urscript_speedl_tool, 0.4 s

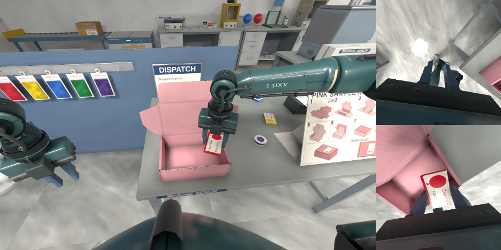R 91 369 321, 1 100 -1, 96 -1 -29, 54. L -331 364 186, 0 100 -1, 86 1 52, 28. Base. Head -6 42. Camera 1316, 0 67 74, 100 0 0

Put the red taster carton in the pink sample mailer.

speedl(in_tool([-0.022, -0.211, 0.021, 0.00, 0.00, -0.69]), a=5) # right
rq_move(149) # right
speedl(in_tool([0.000, 0.000, 0.000, 0.00, 0.00, 0.00]), a=5) # left
rq_move(191) # left
set_base([0.000, 0.000, 0.000])
set_head([0.00, 0.00])
